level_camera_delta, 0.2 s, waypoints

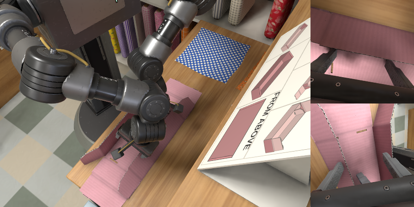R -138 818 401, -34 91 23, -75 -41 51, 90. L -63 873 509, 1 100 0, -57 0 -82, 110. Base. Camera 887, -6 83 56, 100 8 0

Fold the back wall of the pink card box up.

R494513503501500501499 L499512500500500501501
